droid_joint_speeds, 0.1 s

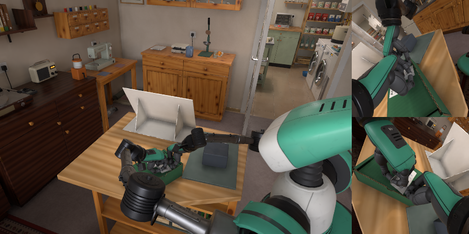R joints 72 29 -65 106 37 -89 70, 541 -24 83, 1 11 -99, 100 -8 0, 0, tips 13 41 123, 22 45 124, 5 46 123, -10 40 63, -21 39 56. L joints 108 24 -121 61 -13 67 86, 554 35 79, -6 -24 -97, 25 94 -24, 0, tips 17 -39 107, 19 -50 108, 6 -45 63, -10 -43 56, -22 -42 51. Torso joints 232. Base. Camera -6 564 791, 59 -64 -49, -72 -69 3

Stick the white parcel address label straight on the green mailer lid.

[-0.01, 0.04, 0.02, 0.11, -0.01, -0.05, 0.04, 1.00, 0.000, 0.000, 0.000, 0.000, 0.000, 0.000, 0.000, 0.000, 0.000, 0.000, 0.000, 0.000, 0.000, 0.000, 0.000, 0.08, 0.10, -0.01, 0.23, -0.03, -0.11, 0.04, 1.00, 0.000, 0.000, 0.000, 0.000, 0.000, 0.000, 0.000, 0.000, 0.000, 0.000, 0.000, 0.000, 0.000, 0.000, 0.000, 0.001, 0.000, 0.000, 0.00]
